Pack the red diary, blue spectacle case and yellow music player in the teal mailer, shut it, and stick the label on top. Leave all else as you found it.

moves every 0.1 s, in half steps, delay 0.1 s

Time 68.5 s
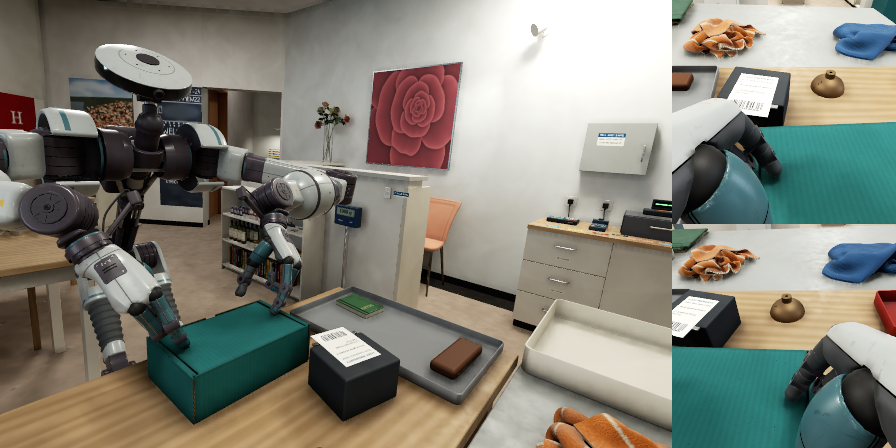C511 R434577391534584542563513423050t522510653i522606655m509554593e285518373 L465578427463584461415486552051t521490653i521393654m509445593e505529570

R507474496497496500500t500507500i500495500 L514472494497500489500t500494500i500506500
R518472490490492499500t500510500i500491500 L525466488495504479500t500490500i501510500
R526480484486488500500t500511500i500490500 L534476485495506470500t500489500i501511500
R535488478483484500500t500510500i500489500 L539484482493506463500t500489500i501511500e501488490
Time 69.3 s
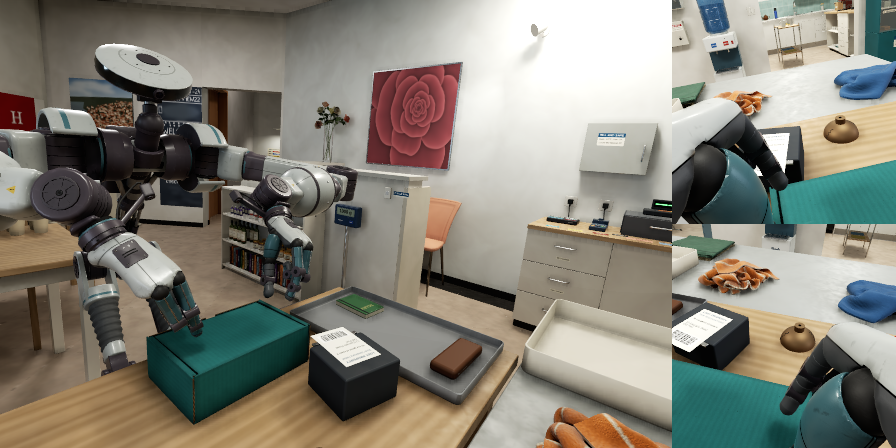C511 R444571385528590533574501433018t521530654i523584655m509554593e294515371 L479570421495589455421524557019t521470653i523416655m509445593e505526568

Rt500511500i501489500 L541498481492506462500t500497500i500504500
Rt500510500i501494500 L538504481490508461500t500497500
Rt500504500i501496500 L539506482490508461500t500497499i501505499m500501499e497514497
L542508482490506461500t499500500i500501500m499500500
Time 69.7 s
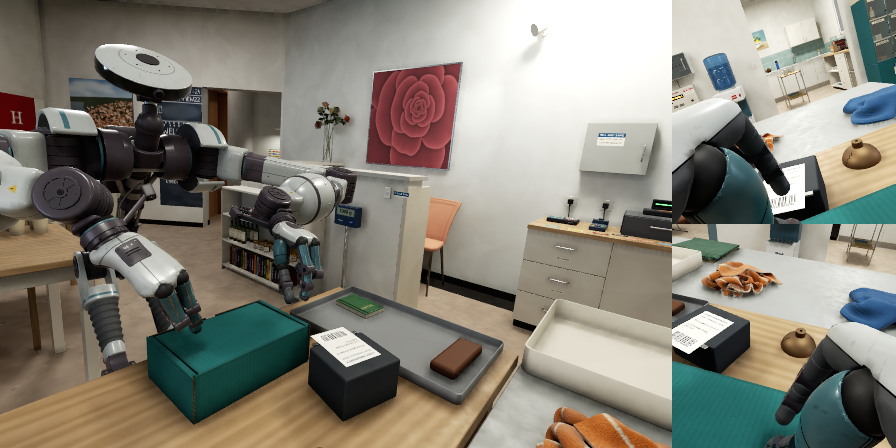C511 R444571384528591532575500434003t521541654i524574655m509554593e294515371 L487570417514586451432544559013t522466653i523419655m509445593e505528567

Rt500503499i500495499m500500499 L542508482492506462500t500498500i500501500
Rt500502500i500499500m499500500 L539514482492506462500t501494499i501505499m500500498
L539512482492506465500t500499500i499500500m500501500e496524496
L529512486494504472500t500501500i500498500m500500501e497516497
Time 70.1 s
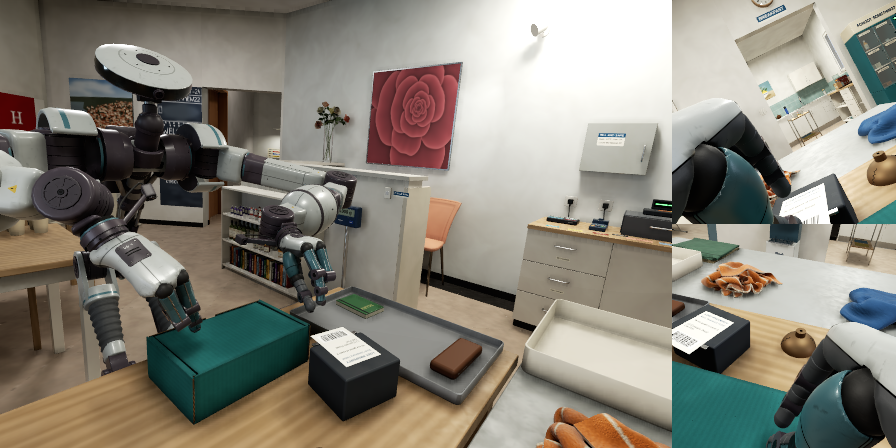C511 R444571385528591532575500434000t522543653i524571655m508554593e294515371 L496572414534577445450564558007t522461653i524423654m508445592e505531567

L520508491495504482500i499496501
Rm501500500 L510504495498502490500
L506502500498500496500
hold
